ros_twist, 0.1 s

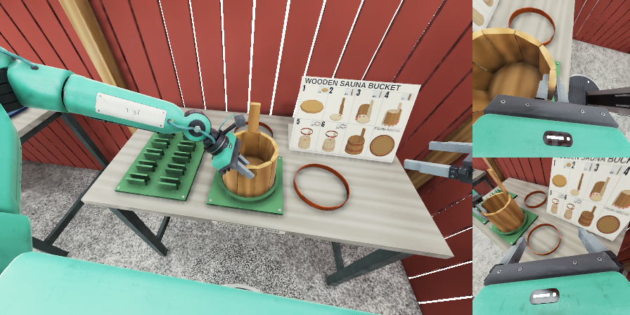R 495 -388 1064, 64 55 -54, 64 -77 -1, 110. L 471 22 951, -5 -69 -72, -100 0 6, 13. Base. Camera 130 11 1388, 66 10 -74, 15 -99 0

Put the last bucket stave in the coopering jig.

right_twist: {linear: {x: 0.000, y: 0.000, z: 0.000}, angular: {x: 0.00, y: 0.00, z: 0.00}}
right_gripper: {position: 0.074}
left_twist: {linear: {x: 0.001, y: -0.003, z: -0.002}, angular: {x: 0.00, y: 0.00, z: 0.00}}
left_gripper: {position: 0.049}
cmd_vel: {linear: {x: 0.000, y: 0.000}, angular: {z: 0.00}}
